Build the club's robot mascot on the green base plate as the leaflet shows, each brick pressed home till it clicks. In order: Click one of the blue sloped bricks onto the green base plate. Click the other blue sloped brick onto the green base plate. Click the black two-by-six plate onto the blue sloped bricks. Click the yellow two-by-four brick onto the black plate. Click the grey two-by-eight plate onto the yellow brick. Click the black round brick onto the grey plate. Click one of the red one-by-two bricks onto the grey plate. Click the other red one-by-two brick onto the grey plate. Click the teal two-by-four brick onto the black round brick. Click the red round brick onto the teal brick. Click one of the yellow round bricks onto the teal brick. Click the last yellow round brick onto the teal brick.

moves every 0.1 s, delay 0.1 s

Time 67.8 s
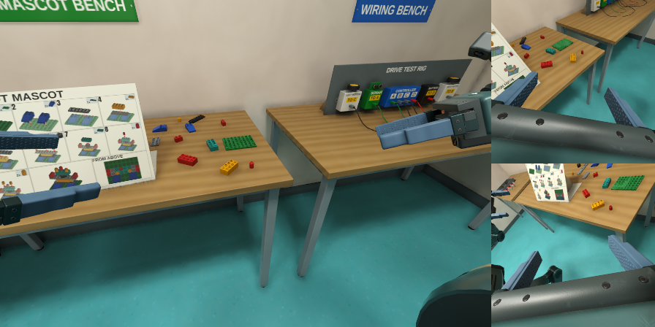C534 R556539328419549533550525583110e622571268 L440541311547542578575528440110e378578241

hold
B503501501
B512502504
B524505508
B536507512
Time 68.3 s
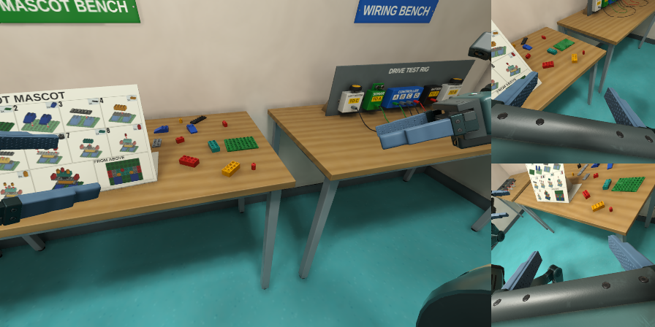C534 R556539328419549533550525583110e623571267 L440541311547542578575528440110e378578241

B545510515
B553512518
B559513520
B563513522
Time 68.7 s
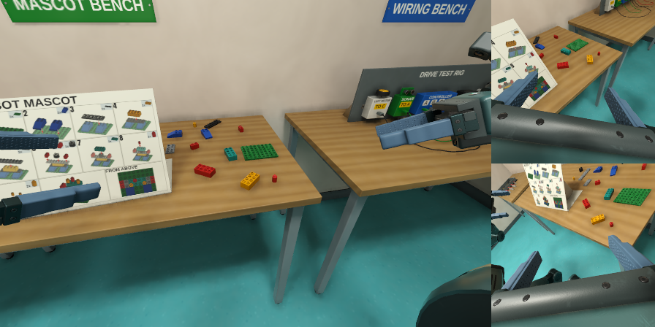C534 R556539328419549533550525583110e624571264 L440541311547542578575528440110e379578239

B564514522
B563514521
B559513520
B552511518
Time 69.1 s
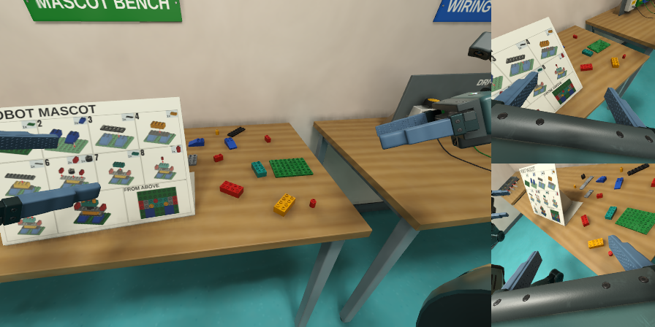C534 R556539328419549533550525583110e625571264 L440541311547542578575528440110e379578239

B545510515
B536508512
B525505509
B513502505
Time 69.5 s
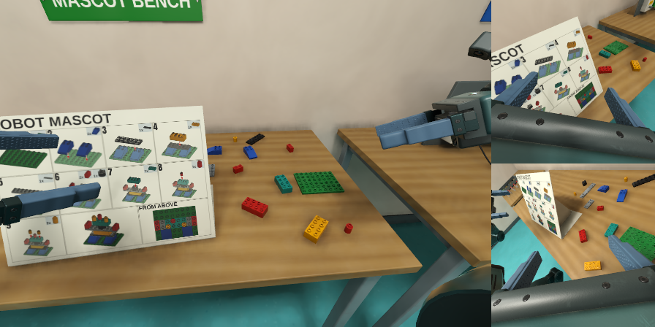C534 R556539328419549533550525583110e624571266 L440541311547542578575528440110e379578240

hold
hold
hold
hold
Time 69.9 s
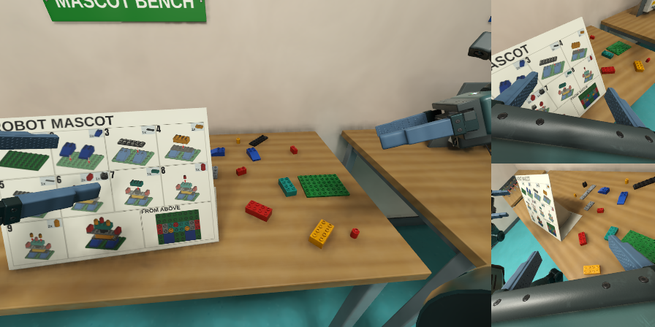C534 R556539328419549533550525583110e622571268 L440541311547542578575528440110e377578241

hold
hold
Re496506506
Re492511512
Re490513515
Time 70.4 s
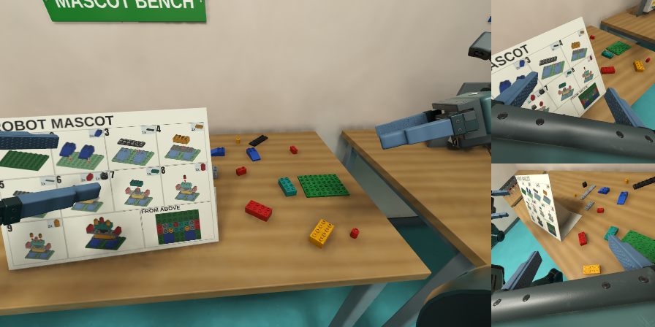C534 R556539328419549533550525583110e622572269 L440541311547542578575528440110e378578241

Re488513516
Re487513517
Re485513519
Re484513520
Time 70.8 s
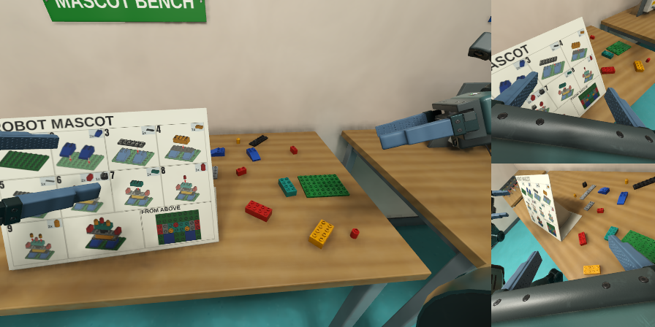C534 R556539328419549533550525583110e617577276 L440541311547542578575528440110e378578241

Re482512520
Re481511521
Re484508517
hold
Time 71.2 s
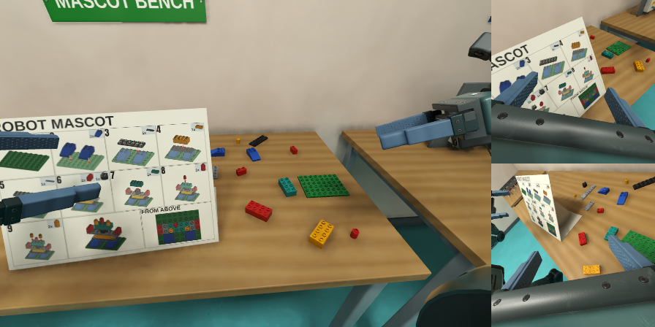C534 R556539328419549534550525583110e609583285 L440541311547542578575528440110e378578241

hold
hold
R493504510500502499460e508495494
R486509522501504498460e511492492
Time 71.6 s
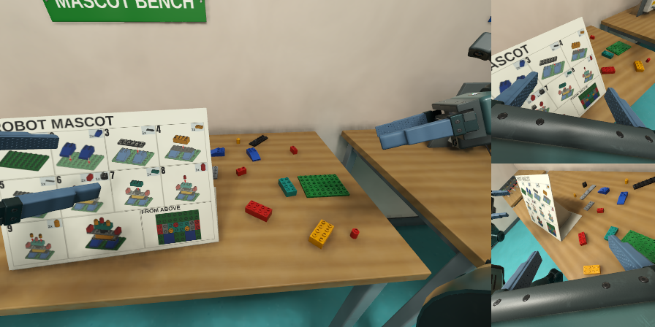C534 R556539328419549534550525583110e607584287 L440541311547542578575528440110e378578241

R480512534501506497460e508491498
R476513541502508496462e504488505
R474514544502509496500e502486510
R475515544502509496500e501485513
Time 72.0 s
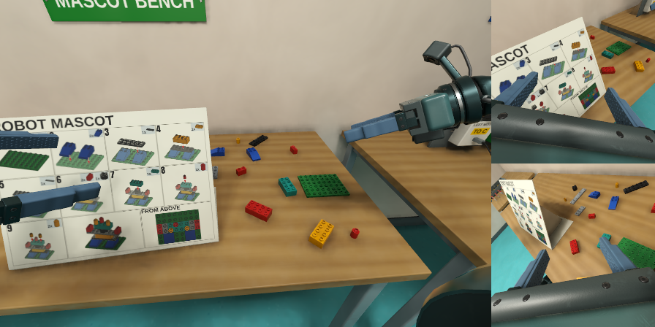C534 R548544341425552540557522579079e611579286 L440541311547542578575528440110e377578241

R475515545502510496500e497485517
R475515545502510496500e490489522
R475515544501509497500e482495526
R475517544501509497500e475501528
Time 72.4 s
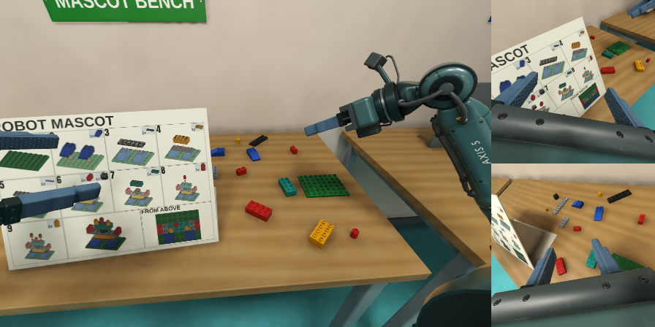C534 R537550360434555551569516571059e609573294 L440541311547542578575528440110e378578241

R474518543501509496500e470504528
R475519542501509496500e468506526
R476521542501509496500
R476524541501509496500
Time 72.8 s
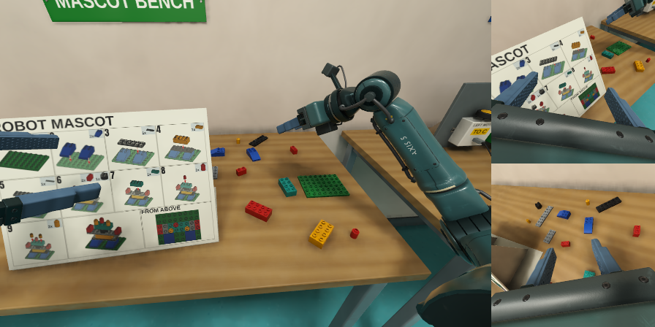C534 R526558379444558559578512562059e597574305 L440541311547542578575528440110e378578241

R477526539501509496500
R478528538500509496500
R480532537500509496500
R481534535500509496500
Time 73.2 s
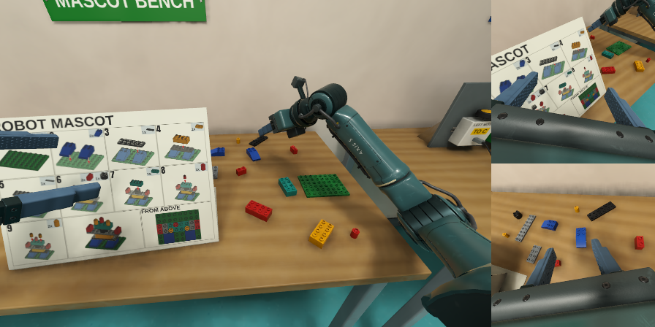C534 R517569396456561565585507552059e584576313 L440541311547542578575528440110e377578241

R483535531500509496500
R486533526500508496500
R490528519500506497500
R493520513501504498500
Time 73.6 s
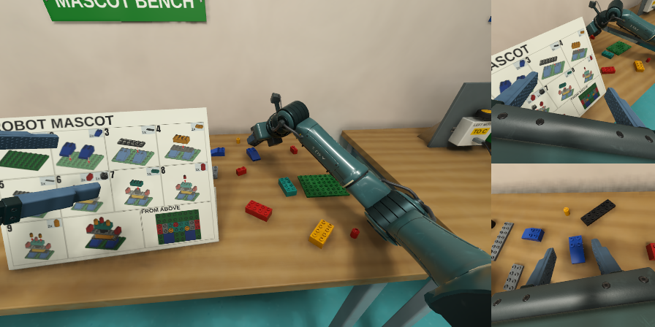C534 R510583409468564570591501541059e571578317 L440541311547542578575528440110e378578241

R496511507
R499504503500501500500
hold
hold
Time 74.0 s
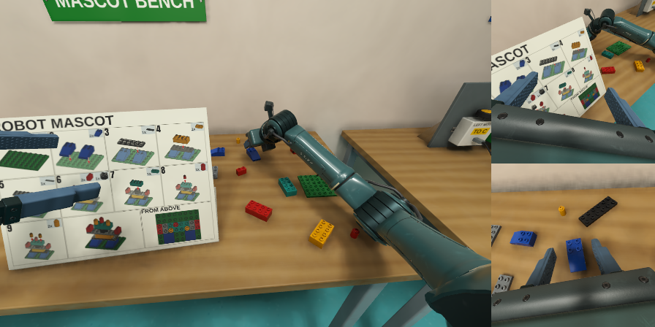C534 R508589413472564571593500537059e567579318 L440541311547542578575528440110e377578241

R496510507500501500500
R493520513500502500500
R493521513
R496516510
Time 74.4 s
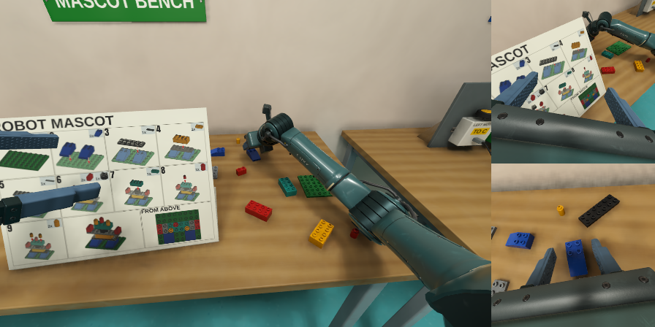C534 R507593416473564571593500536059e564579318 L440541311547542578575528440110e377578241

R499511506
R499508502
hold
hold
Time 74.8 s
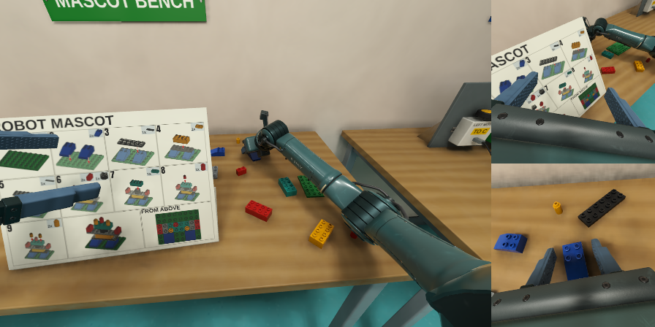C534 R505598419473564572593500536059e562579319 L440541311547542578575528440110e377578241

R501500500500500500460
R501500500500500500460
R500500500500500500460
R500500500500500500460
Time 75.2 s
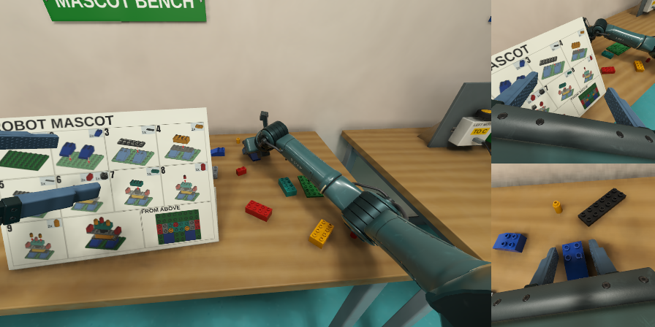C534 R506599419473564572593500536046e562580318 L440541311547542578575528440110e377578241

R500500500500500500463
hold
hold
hold
R500489500
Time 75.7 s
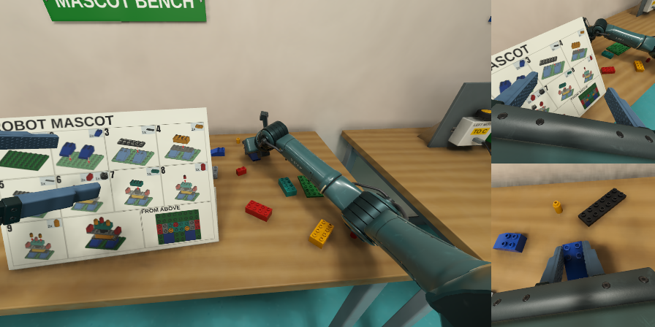C534 R505599419473564572593500536030e562580318 L440541311547542578575528440110e377578241

R501479498
R507472491500502500500
R514473482500504500500
R522477472500506500500e524507491
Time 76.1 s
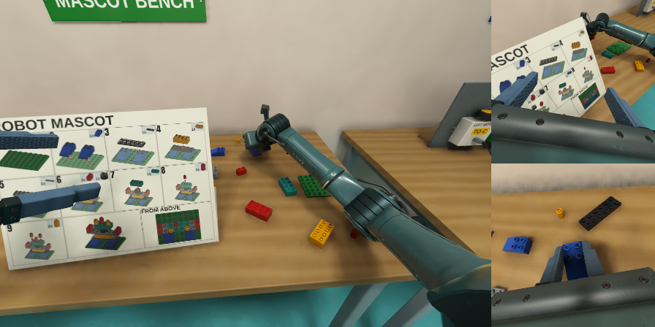C534 R507591417474564572594500535030e564578319 L440541311547542578575528440110e378578241

R527482465500506500500
R530488461499506500500
R531494460499506500500
R531499459500507500500
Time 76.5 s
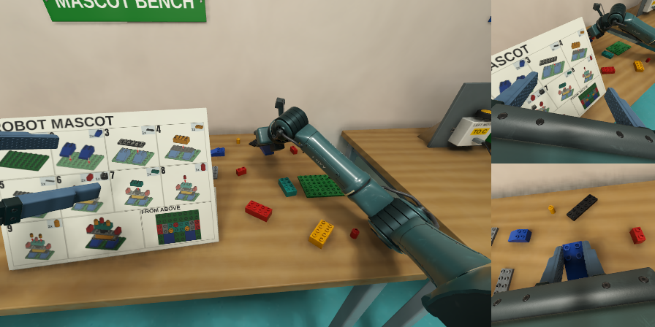C534 R517583403480564574596500526030e576581314 L440541311547542578575528440110e377578241

R531503458500507500500
R532506458499506499500
R532507459499506499500
R529508462499506500500
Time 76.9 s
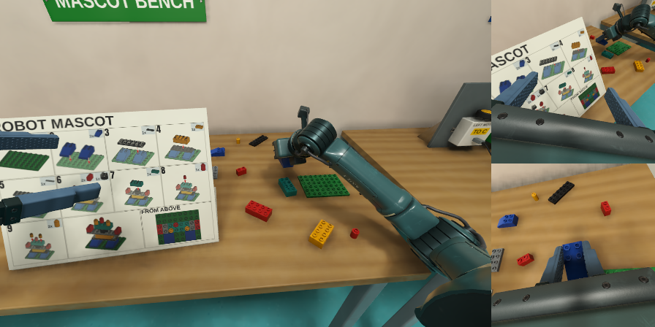C534 R531584385487564576598500517030e592584304 L440541311547542578575528440110e378578241

R526509465500506500500
R522508472500505500500
R516506480499504500500
R508503489499502500500
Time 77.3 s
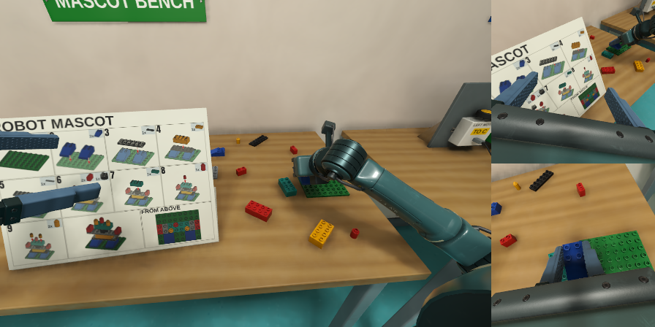C534 R542587370493564577600500509030e605582292 L440541311547542578575528440110e377578241

hold
hold
hold
R520503505e513493488
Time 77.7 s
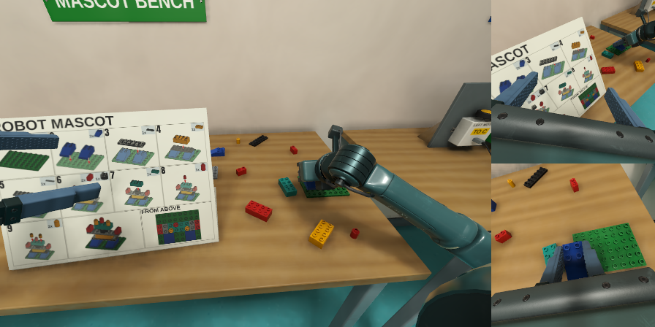C534 R544588367494564576600500508030e607581290 L440541311547542578575528440110e378578241

R540506509500501500500e527481476
R547508511
R544509511
R533512508
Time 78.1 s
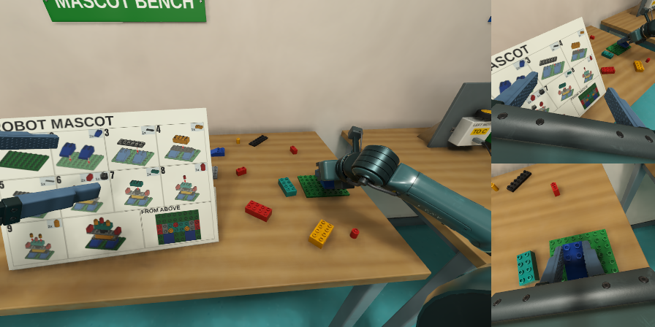C534 R559590371495564576600500507030e616575282 L440541311547542578575528440110e377578241

R520513504500501500500
R509511502
R503507501
hold
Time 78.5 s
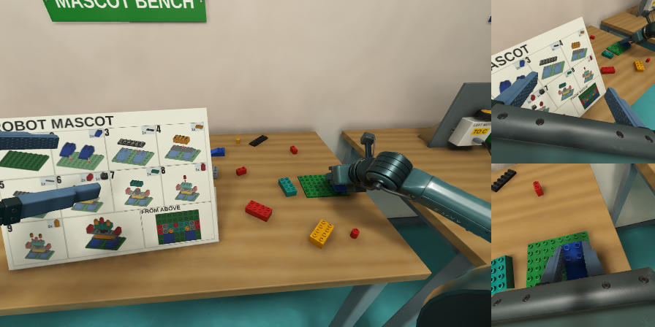C534 R567595373495564576600500506030e620570276 L440541311547542578575528440110e378578241

hold
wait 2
R499502500
R498503500500499500500
R498504501
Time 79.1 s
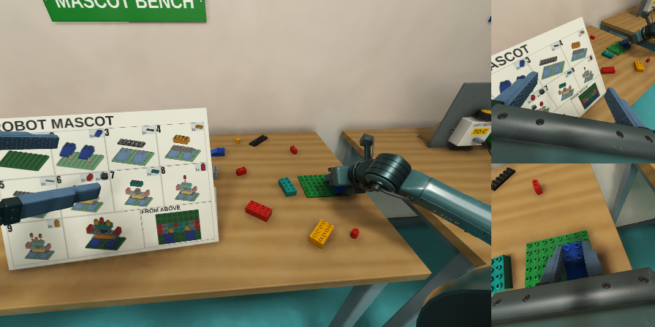C534 R567596372495564576600500506030e620571276 L440541311547542578575528440110e378578241

R499504500
R500504500
R500505500
R501507500
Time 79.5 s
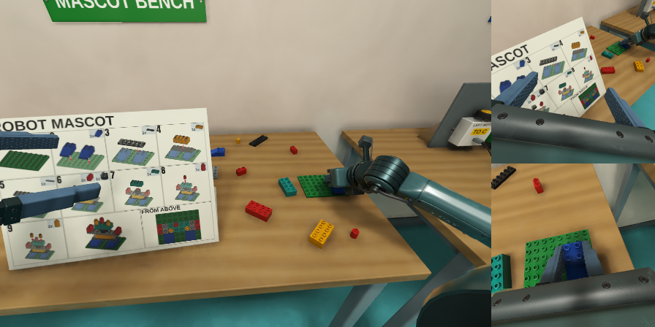C534 R566597373495564577600500507030e620572276 L440541311547542578575528440110e378578241

R501509500
R501511500
R500513500
R500515500
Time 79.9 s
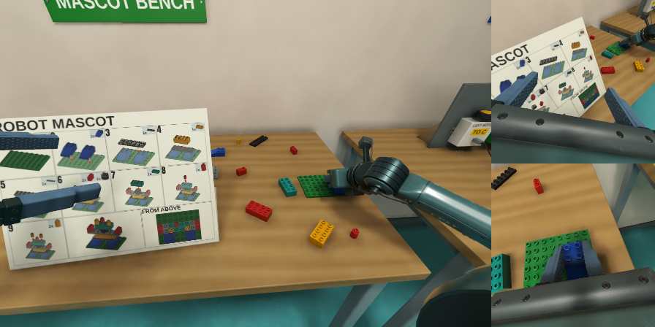C534 R566597373495563577600500507030e620572276 L440541311547542578575528440110e378578241

R501514500
R501516500
R501517499
R501518499497500500500
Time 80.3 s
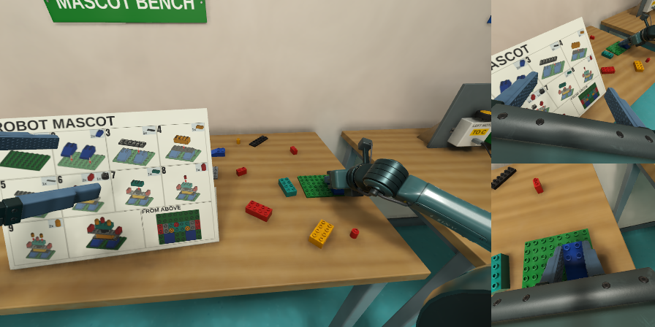C534 R566598373495563578600500507030e620573276 L440541311547542578575528440110e378578241

hold
hold
R500510499
R500503499496500500510
R500501499496500500508
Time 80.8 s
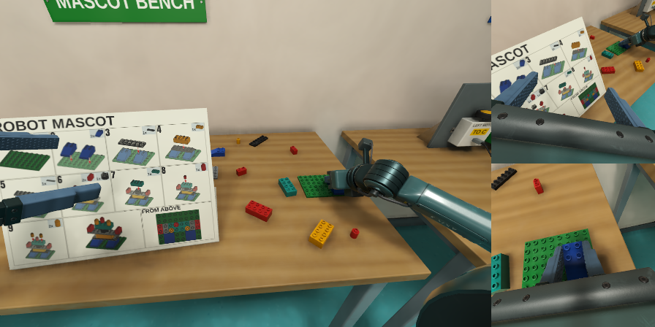C534 R566598373494562578600500507030e620573275 L440541311547542578575528440110e378578241

hold
hold
hold
hold
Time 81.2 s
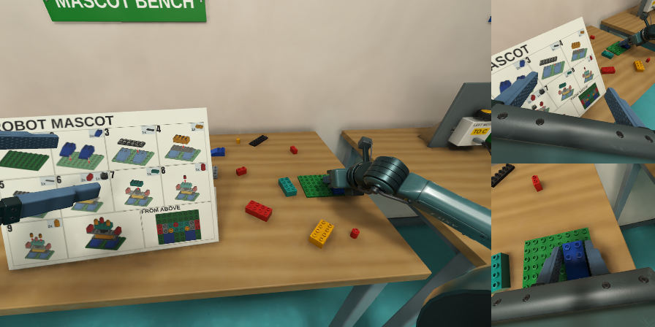C534 R566598372494565576600500507038e620572276 L440541311547542578575528440110e377578241

R500489500
R499479500
R494478500500495500500
R489483499499489500520
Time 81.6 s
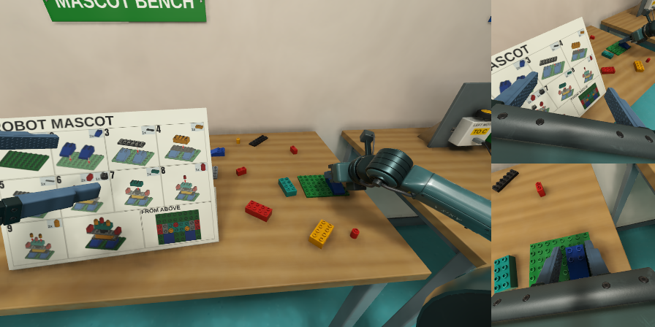C534 R566592372494565576600500508038e620570277 L440541311547542578575528440110e378578241

R482486498499485500500
R477487497499483500500
R474490497498482500500
R473493497498482500500
